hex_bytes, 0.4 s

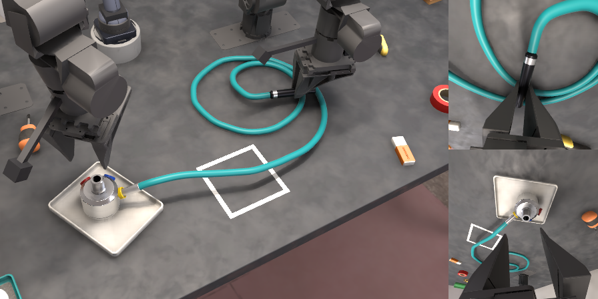R -162 656 522, 16 97 17, -95 10 30, 53. L 185 770 798, 1 100 0, -19 1 98, 15. Camera 800, 4 77 64, 100 -6 0

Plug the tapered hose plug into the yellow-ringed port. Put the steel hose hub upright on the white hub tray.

8008008008008008004986D38D47F680F7C370CDEA
